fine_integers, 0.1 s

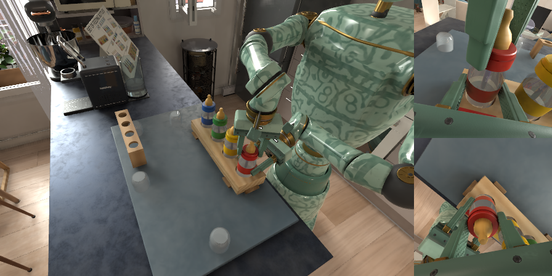R 522 90 141, 0 0 -100, 84 -55 0, 47. L 515 89 78, 94 6 -34, 7 -100 0, 51. Base. Camera 824 386 572, -35 -63 -69, -89 45 3
52163,8962,14144,27610,14950,68,4734,51531,8897,7780,-25434,-875,-17844,5082,0,0,0

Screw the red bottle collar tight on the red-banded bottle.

52121,9027,14090,29860,9685,38,3508,51577,8886,7833,-25295,-1075,-17733,3914,-17,8,0
